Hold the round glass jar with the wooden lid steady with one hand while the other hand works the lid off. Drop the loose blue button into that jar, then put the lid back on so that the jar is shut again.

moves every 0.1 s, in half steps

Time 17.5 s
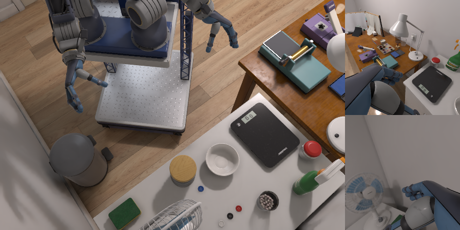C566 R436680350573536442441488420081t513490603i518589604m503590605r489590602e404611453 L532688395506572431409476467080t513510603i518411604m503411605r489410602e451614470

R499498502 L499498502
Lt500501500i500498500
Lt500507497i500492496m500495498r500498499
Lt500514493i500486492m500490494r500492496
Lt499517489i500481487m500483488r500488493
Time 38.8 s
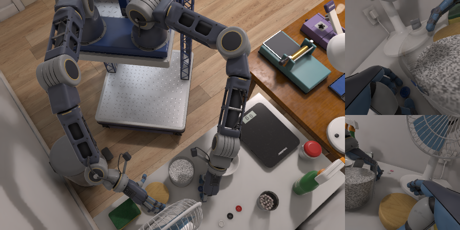C566 R475756296562576519551480416081t513474594i517604594m503605595r490605593e407685372 L515763298469595500501500600019t514483590i514438591m505463563r491466556e542691399

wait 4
Lt500499500i500501500
Lt501495500i501505500
hold
Li501505500
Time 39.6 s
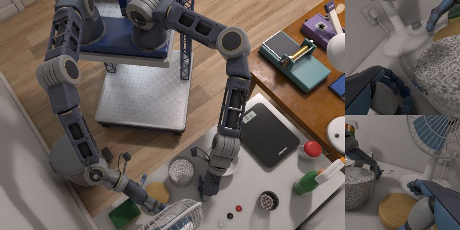C566 R475756296562576519551480416081t513474594i517604594m503605595r490605593e407685372 L515763298469595500501500600013t514479591i515443591m505463563r491466556e542691399

Lt500498500i500505500
Li500505500
Lt499503500i500505500
Li501505500
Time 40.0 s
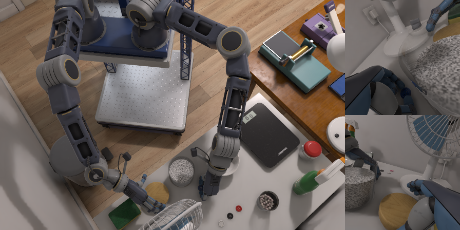C566 R475756296562576519551480416081t513474594i517604594m503605595r490605593e407685372 L515763298469595500501500600011t514479590i515448592m505463562r491466556e542691399

Lt500499499i500501499
Lt501495499i501502498m500500498r500500498
Lt501495499i500501499m500500497
Li500502499r500500497
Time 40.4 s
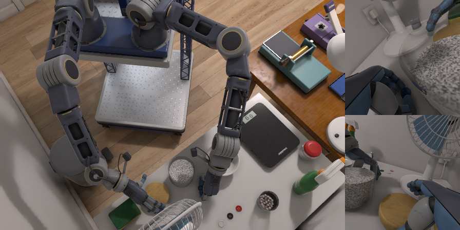C566 R475756296562576519551480416081t513474594i517604594m503605595r490605593e407685372 L515763298469595500501500600009t515477590i515447591m505463560r491466554e542691399

Li500503499m500500497
Lt499499499r500500498
Lt499499499i501504499m500500497r500500498
hold
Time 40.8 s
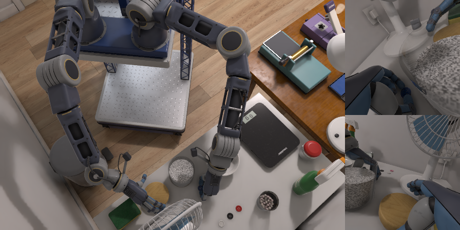C566 R475756296562576519551480416081t513474594i517604594m503605595r490605593e407685372 L515763298469595500501500600009t515477590i515447592m505463557r491466551e542691399

Lt499498499m500500498r500499498
L499494502
R499496502499500504500 L499482502i500504498
R499496502497500510500 L499464502i501505498m500499499r500499499
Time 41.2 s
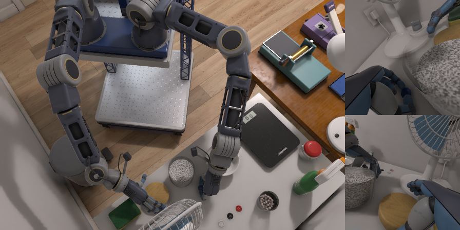C566 R474756296560577519551481416081t513474594i517604594m503605595r490605593e407684372 L515761298469595500501500600009t514477591i515447592m505463556r491465550e542690399

R501494502494500515500 L499444502m500499498r500499498
R502494501492498519500 L499426504498500499500t500498498
R502494501494498519500 L497408503496500501500t500497498
R504494501494500519500 L494396505493500504500
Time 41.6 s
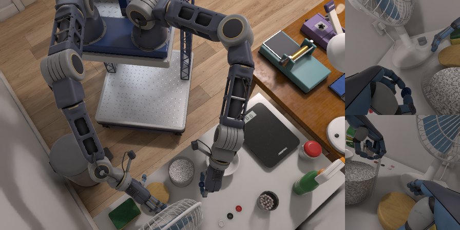C566 R475755295549586516554484418081t513474594i517604594m503605595r490605593e411680373 L515744298468595498501502600009t514477591i516447592m505462554r491464548e542681402

R501496502492500521500 L493394508484498510500i500506497m500500499
R502494501492500521500 L492404512475496513500r500499499
R502496501492498519500 L490422514470494516500
R504496501494498519500 L487440515470496518500
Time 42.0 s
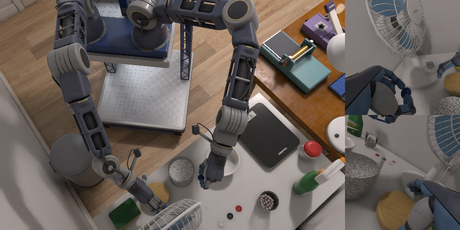C566 R475755295536593511557488419081t513474594i517604594m503605595r490605593e417676375 L513725300459589480497521598009t514477591i515447592m505462553r491464547e546674412

R501494502494500521500 L479460521467496519500t499496498i501507497
R503494503492500521500 L469482526467494519500
R502498501492500519500 L454516536467494519500
R502500501492498519500 L443540544470496518500t500495497i502508496
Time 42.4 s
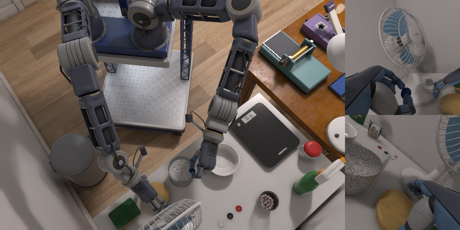C566 R475755295522597507559492419081t513474594i517604594m503605595r490605593e425672378 L504724306448575458489542590009t514477591i515447592m505462553r491463547e549673420

R502504501494498519500 L451544540475496513500
R504508499494500521500 L464534529485498508500
R504510499492500521500 L481518515493500504500i501506497
R504508501492498519500
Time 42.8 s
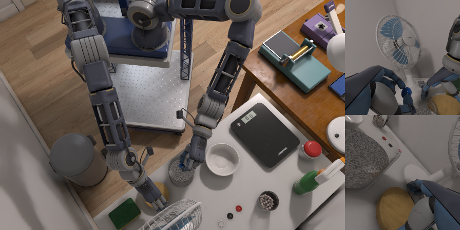C566 R476757294507600502560497420081t513474594i517604594m503605595r490605593e433673381 L498730310445567451485550585009t514476591i516447592m505462553r491463547e548672419

R500506500495500515500
R502504501497500510500
R499502502496500505500
R498500501
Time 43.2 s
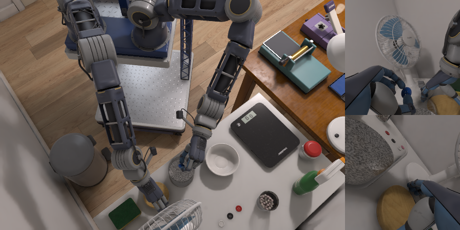C566 R476759294500600499560499420081t513474594i517604594m503605595r490605593e438674382 L498730310445567451485550585009t514476591i516447592m505462553r491463547e548672419

R499498502500500500500
hold
hold
Rt500502502i500495504m500495504r500495504 Lt500497498i500505497
Lt500499499i500502499
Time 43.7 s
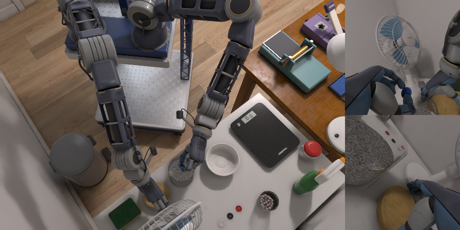C566 R476759294500600500560500420081t513475594i517604595m503604596r490604594e438674382 L498730310445567451485550585009t514476591i515447592m505462553r491463547e548672419

Rt500502502i500494504m500495504r500495504 Lt500501500i500499500
Rt500502501i500493504m500494503r500494504 Lt499504501i500496500
Rt500503502i500493504m500494504r500494503 Lt499506501i500493500
Rt500503502m500494503r500494503 Lt499509500i499487500m500501504r500501504
